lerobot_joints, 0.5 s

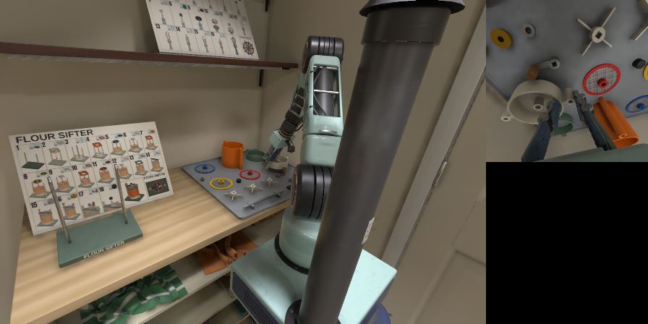R joints 47 40 2 93 32 33 -69, 530 -383 61, 44 0 -90, 2 100 1, 30. Torso joints 346. Base. Camera -167 374 499, 70 -59 -40, -63 -78 6
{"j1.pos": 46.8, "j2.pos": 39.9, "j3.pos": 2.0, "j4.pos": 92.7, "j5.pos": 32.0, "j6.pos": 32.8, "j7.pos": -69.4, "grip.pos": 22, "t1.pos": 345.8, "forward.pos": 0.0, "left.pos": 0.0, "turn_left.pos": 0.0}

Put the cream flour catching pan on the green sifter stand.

{"j1.pos": 38.8, "j2.pos": 26.1, "j3.pos": 0.8, "j4.pos": 104.9, "j5.pos": 29.8, "j6.pos": 31.7, "j7.pos": -60.4, "grip.pos": 0, "t1.pos": 345.8, "forward.pos": -0.1, "left.pos": -0.1, "turn_left.pos": 0.0}
